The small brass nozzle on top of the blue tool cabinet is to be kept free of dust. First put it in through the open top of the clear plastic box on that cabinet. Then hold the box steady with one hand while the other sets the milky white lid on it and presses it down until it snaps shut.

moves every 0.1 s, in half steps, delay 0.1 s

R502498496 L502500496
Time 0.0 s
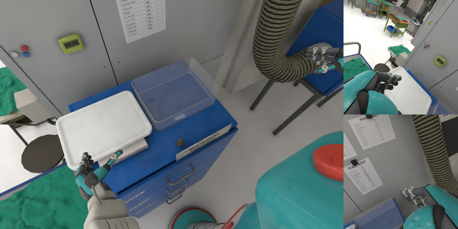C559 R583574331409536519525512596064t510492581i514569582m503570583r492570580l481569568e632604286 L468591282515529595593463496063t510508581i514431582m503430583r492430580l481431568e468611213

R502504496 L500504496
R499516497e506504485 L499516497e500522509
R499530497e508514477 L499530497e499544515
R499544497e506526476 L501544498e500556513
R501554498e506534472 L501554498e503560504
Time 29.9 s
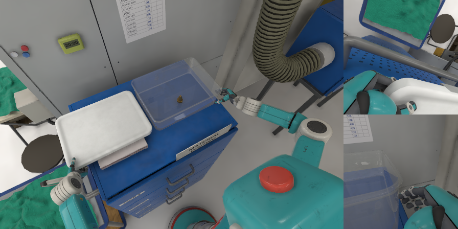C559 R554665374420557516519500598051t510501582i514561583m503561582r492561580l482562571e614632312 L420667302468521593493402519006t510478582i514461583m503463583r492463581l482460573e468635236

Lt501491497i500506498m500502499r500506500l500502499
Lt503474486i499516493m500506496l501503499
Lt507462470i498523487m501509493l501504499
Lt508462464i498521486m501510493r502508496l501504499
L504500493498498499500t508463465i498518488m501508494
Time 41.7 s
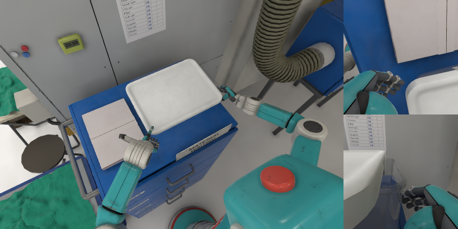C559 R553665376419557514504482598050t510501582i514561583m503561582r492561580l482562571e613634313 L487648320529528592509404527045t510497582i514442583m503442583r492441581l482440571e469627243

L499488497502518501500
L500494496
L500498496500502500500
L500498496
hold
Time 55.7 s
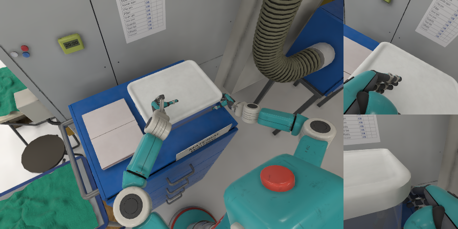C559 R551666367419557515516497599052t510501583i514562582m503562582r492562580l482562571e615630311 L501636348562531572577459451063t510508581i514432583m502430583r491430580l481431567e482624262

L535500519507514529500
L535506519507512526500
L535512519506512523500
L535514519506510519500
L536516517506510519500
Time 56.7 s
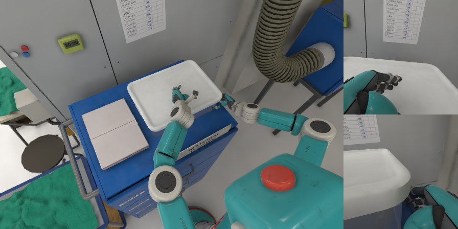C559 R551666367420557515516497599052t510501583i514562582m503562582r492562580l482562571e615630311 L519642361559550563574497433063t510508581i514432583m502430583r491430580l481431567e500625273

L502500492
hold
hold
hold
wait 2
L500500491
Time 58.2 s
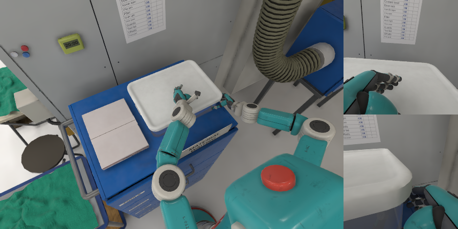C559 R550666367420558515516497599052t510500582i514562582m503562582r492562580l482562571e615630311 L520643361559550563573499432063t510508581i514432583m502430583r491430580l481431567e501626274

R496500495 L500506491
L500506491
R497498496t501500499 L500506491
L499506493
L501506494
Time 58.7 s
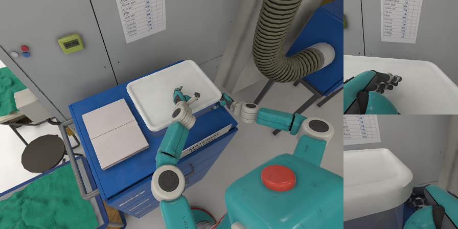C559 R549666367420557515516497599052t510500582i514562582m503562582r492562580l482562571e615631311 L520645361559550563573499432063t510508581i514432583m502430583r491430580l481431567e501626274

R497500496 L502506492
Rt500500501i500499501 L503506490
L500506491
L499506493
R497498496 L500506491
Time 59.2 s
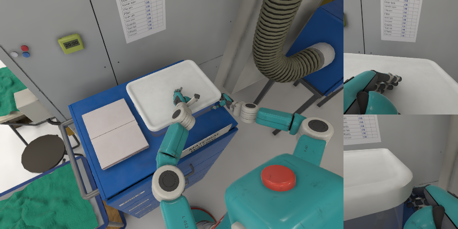C559 R549666367419557515516497599053t510500582i514562583m503562582r492562580l482562571e614631312 L520646361559550563573499432063t510508581i514432583m502430583r491430580l482431567e501628274

L502508492
Ri500498500 L501508494l498501501
R499500497t500504500i500499500m500498500r500495500l500497501 L501510494
R498500499t500509500i500496500m500497500 L502512492r498502501l496502501
R496500498 L501512494
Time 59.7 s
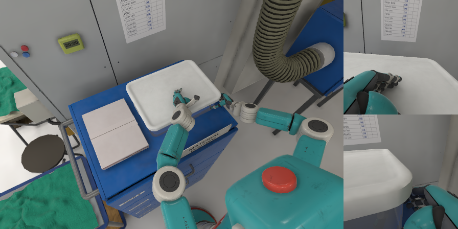C559 R549666367420557515516497599050t510502582i514562583m503560582r492559580l482559572e614631312 L520648361558551563573501432063t510508581i514432583m503430583r494428579l485430566e501629274

Rt501508500i500495500m500497500r500497500l500498500 L501510494l494503502
Rt501509500m500497500r500497500 Lr496503501l493502502
Rt501507500l499499499 Lr495504501l492502502
Rt501505500i500497500m500499500l499500499 Ll491503503
Rt501503500i500498500m500501500l499501499 Lr494504502l491504503
R499498497t501502500m500501500l500499500 Lr494505502l490506504
R507498495t500501500i500499500m500501500l500501500 L502496492r493505502l489505503
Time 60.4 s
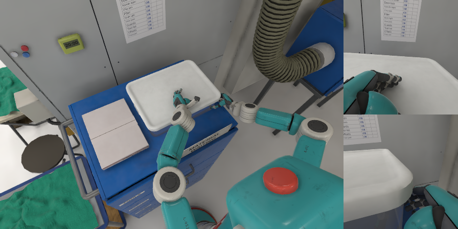C559 R549666367419557515516497599047t509502582i514561583m503557582r492555580l482553573e614631312 L520648361558551564573502432063t510508581i514432583m503430583r495428579l486429566e501629274

R521496491t500499500i500501500r500501500l500503499 L502482488r493505502l488506503
R541488483t500497500i500504500m500503500r500504500l500505499 L503460472l489506503
R555478477t500491499i500507500m500512500r500513500l500509497 L506442454l491503501
R559462474i500507499l499511496 L507436436r502498499l499499500
R554450479t500494499r500509499 L506440429r503497499l504498500
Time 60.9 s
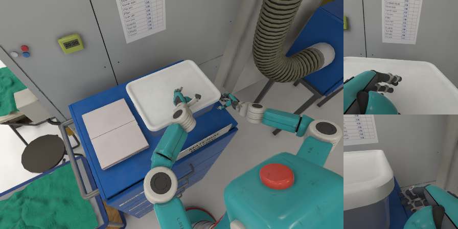C559 R556664365420557515516497599055t510498582i514565583m503562583r492560581l483557573e619628307 L520641357559551563573500432063t510508581i514432583m502430583r488433582l475435569e495624271

R544442485m500503500r500505499l499508496 L504446428r503497499l505498500
R533440488l499507497 L504452432l504498499
R522452489 L505464448l504498499
R514468491e507490488 L503478463
R507486495e502500496 L501488480
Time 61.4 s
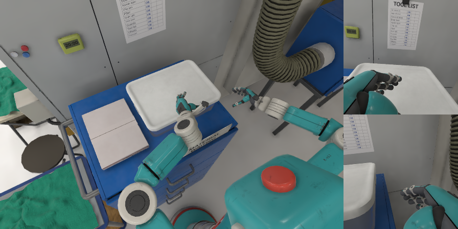C559 R567650362420558515516497599064t510493581i514569582m503570583r492570580l482567568e625620298 L521628341559550563573500432063t510508581i514432583m502430583r492430580l480432568e484616262

hold
hold
hold
R498498495
L501500494
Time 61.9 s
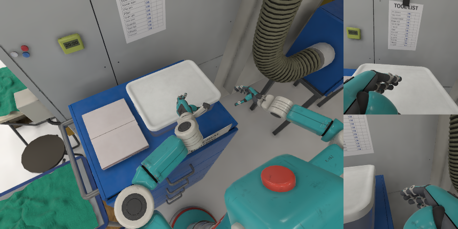C559 R568648362419557515516497599064t510492581i514569582m503570583r492570580l481568568e626619297 L521626339559550563573499432063t510508581i514432583m502430583r492430580l482431567e483615261

hold
hold
hold
hold
hold
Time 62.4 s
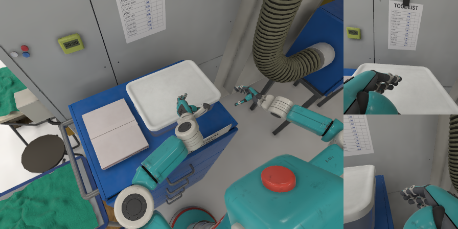C559 R568648362419557515516497599064t510492581i514569582m503570583r492570580l481568568e626619297 L522626339559550563573499432063t510508581i514432583m502430583r492430580l482431567e483615261

hold
hold
hold
hold
hold
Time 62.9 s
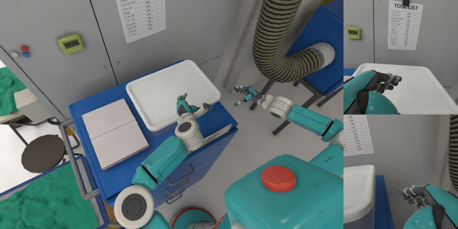C559 R568648362419557515516497599064t510492581i514569582m503570583r492570580l481568568e626619297 L522626339559550563573499432063t510508581i514432583m502430583r492430580l482431567e483615261

done
